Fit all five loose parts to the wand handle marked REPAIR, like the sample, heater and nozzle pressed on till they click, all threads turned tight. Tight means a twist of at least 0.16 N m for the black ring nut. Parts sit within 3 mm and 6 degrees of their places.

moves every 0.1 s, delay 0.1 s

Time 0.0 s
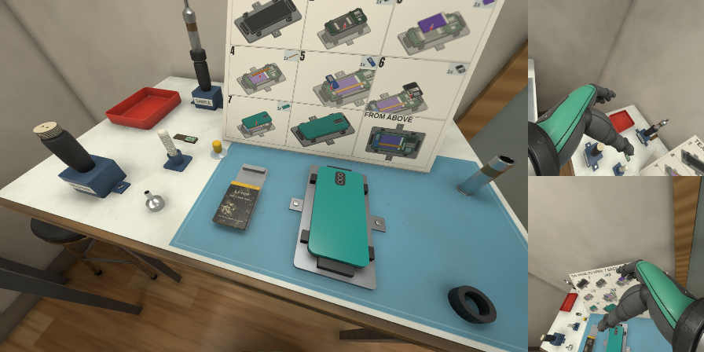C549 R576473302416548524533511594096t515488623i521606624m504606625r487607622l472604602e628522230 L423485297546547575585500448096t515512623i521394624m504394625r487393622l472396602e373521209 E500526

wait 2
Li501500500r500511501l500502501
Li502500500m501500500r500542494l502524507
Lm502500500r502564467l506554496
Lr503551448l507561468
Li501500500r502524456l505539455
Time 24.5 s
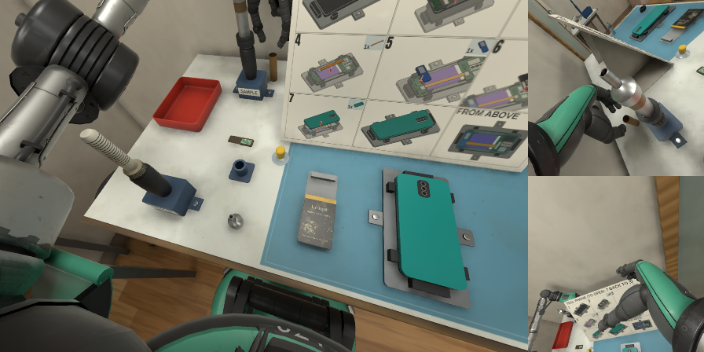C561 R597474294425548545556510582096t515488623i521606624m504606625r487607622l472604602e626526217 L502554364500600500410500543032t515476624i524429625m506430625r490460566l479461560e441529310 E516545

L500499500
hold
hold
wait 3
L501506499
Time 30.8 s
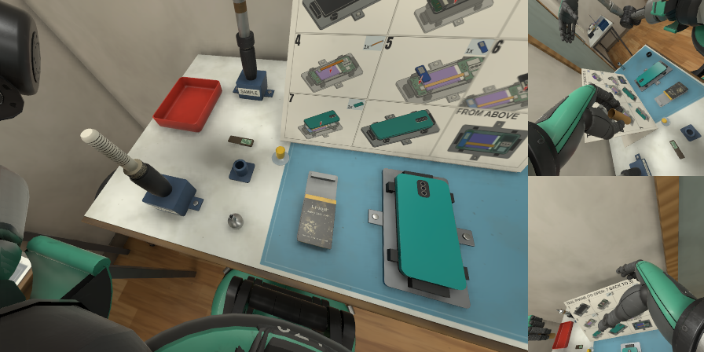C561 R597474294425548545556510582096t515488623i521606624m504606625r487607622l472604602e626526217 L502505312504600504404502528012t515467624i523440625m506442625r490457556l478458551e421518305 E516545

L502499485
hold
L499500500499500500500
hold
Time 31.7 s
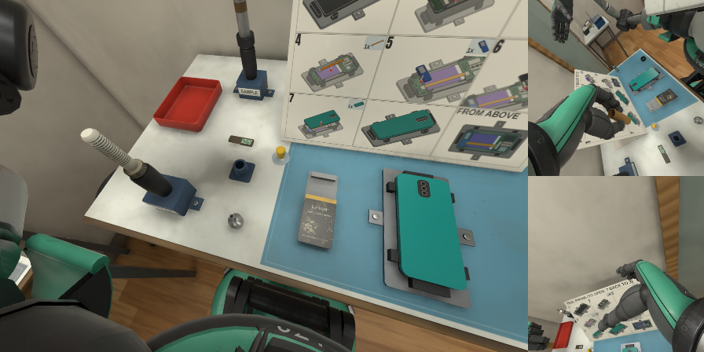C561 R597474294425548545556510582096t515488623i521606624m504606625r487607622l472604602e626526217 L502505307500600499404500527012t515467624i523440625m506442625r490457556l478458551e422517305 E516545

B469518545
B459523558
B454525564
B456523563
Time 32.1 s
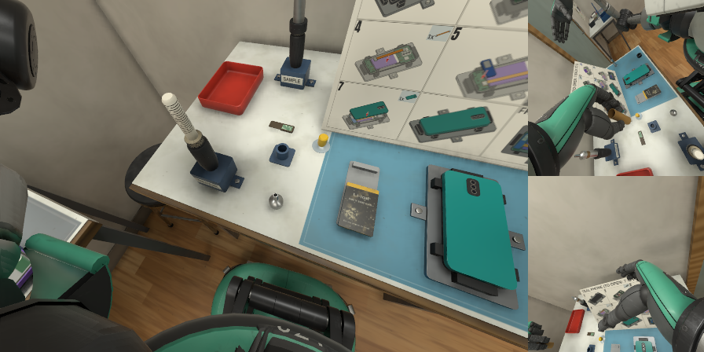C561 R597473294425548545556510582096t515488623i521606624m504606625r487607622l472604602e628526215 L502505307500600499404500527012t515467624i523440625m506442625r490457556l478458551e427517309 E516545

B463520553
B475514537
B488507518
hold
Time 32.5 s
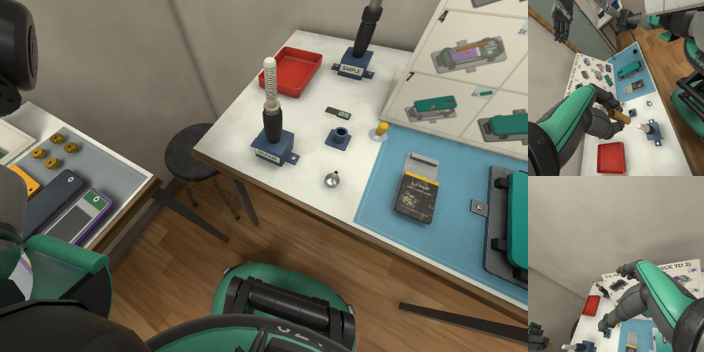C561 R596473294425548545556510582096t515488623i521606624m504606625r487607622l472604602e627526217 L502505307501600500404501527012t515467624i523440625m506442625r490457556l478458551e424517307 E516545

hold
hold
hold
hold
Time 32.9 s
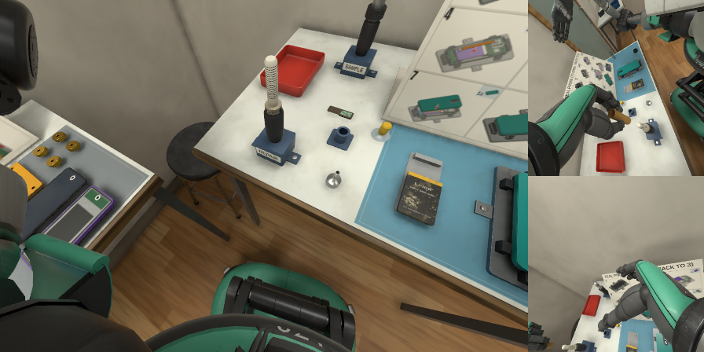C561 R597474294425548545556510582096t515488623i521606624m504606625r487607622l472604602e625526217 L502505307500600499404500527012t515467624i523440625m506442625r490457556l478458551e422517305 E516545

hold
hold
L501500500
hold
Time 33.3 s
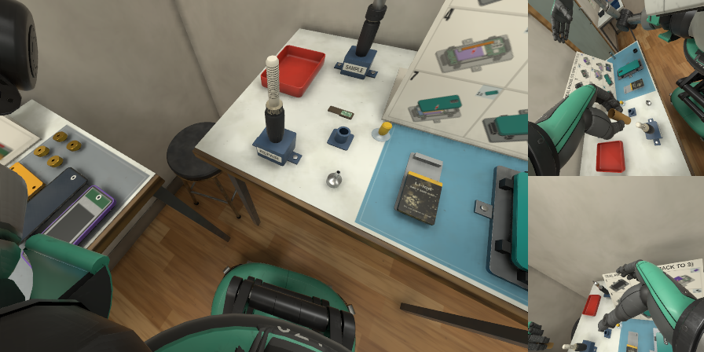C561 R597474294425548545556510582096t515488623i521606624m504606625r487607622l472604602e626526217 L502505307500600500404500527012t515467624i523440625m506442625r490457556l478458551e422517305 E516545

hold
Lt502488497i500504499 E491496
E467485
E434469
